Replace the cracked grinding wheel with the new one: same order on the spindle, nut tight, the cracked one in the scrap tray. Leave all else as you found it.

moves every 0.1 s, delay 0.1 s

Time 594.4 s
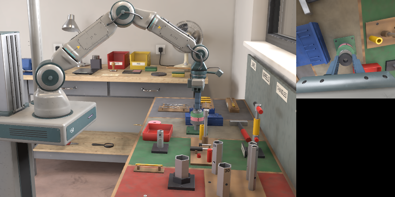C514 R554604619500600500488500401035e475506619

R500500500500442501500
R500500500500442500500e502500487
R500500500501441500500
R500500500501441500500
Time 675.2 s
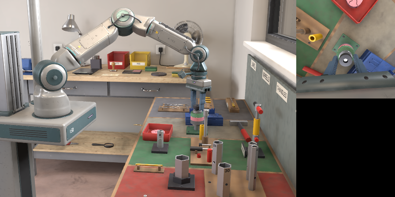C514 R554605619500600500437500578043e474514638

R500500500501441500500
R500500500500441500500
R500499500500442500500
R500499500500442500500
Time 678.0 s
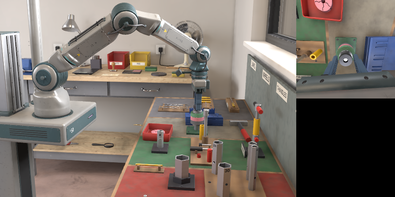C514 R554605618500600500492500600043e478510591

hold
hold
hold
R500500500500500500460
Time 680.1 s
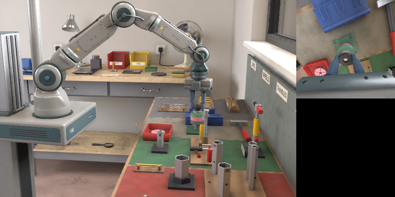C514 R554605618500600500583500444034e476506611

R500500500500560500500
R500500500499560500500
R500500500499560500500
R500500500500560500500
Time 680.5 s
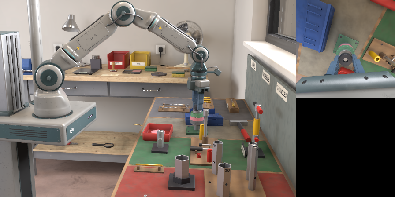C514 R554605619500600500525500403034e475506616

R500500500500560500500
R500500500499560500500e499505521
R500500500499561500500
R500500500499561500500
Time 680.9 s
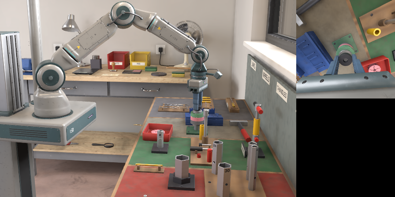C514 R554605619500600500445500416034e475507622

R500500499499560500500
R500500499499560500500
R499500499499560500500
R499500499499560500500
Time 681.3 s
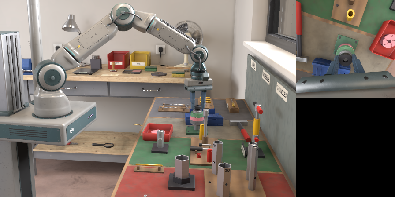C514 R554605619500600500401500485034e474510629

R499500499499555501500
R499500499500547501500
R499500499500541500500e500508514
R499500499500538500500
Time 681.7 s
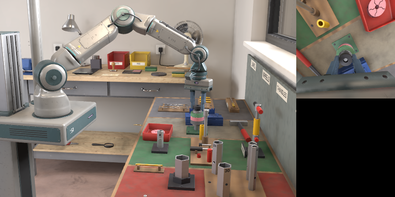C514 R554605619500600500417500556034e474512635

R499500500499538500500
R500500500500539500500
R500500500500531500500
R500500500500516500500
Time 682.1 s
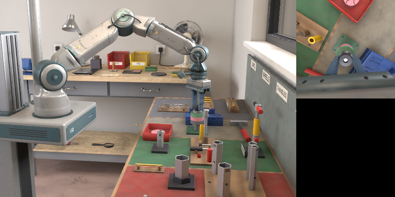C514 R554605619500600500456500590036e474515640

hold
R500500500500501500500
hold
hold
R500500500500501500518
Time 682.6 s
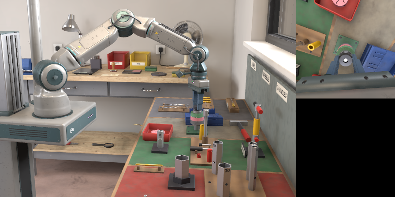C514 R554605619500600500469500595034e474516641

hold
hold
hold
R500498500
R498489499
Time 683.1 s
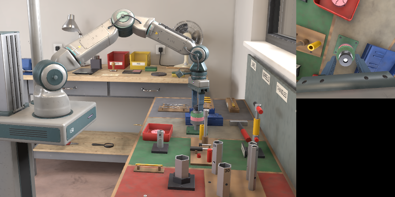C514 R554605619500600500470500595052e474516641

R495479499500498499505
R488473498500491494500
R481474498500482489506
R474477498499476485500
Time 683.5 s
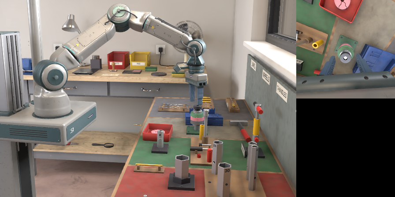C514 R551597618505600500462502593063e470510640

R470479497498473483505
R469482497497474483500
R471483496496476484500
R478487498496482488500
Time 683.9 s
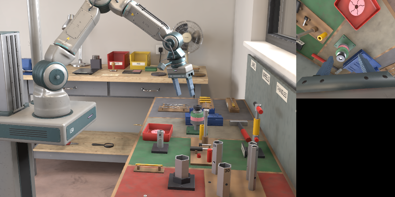C514 R539589617528596503434517574068e451491636

R486491498496488492500
R494496500498494496500
R498499500
hold
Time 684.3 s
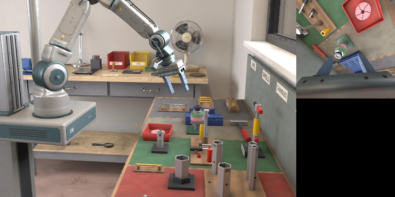C514 R534586617537593504426527562068e441482629

hold
R500500500500500500500
hold
hold
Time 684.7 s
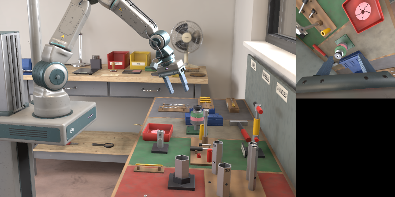C514 R534586617537593504426527562068e441482629

hold
hold
hold
hold
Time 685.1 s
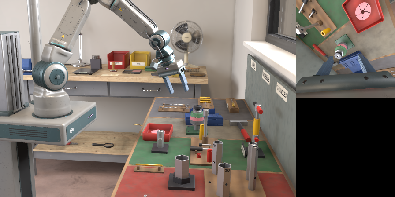C514 R534586617537593504426527562068e441482629

done
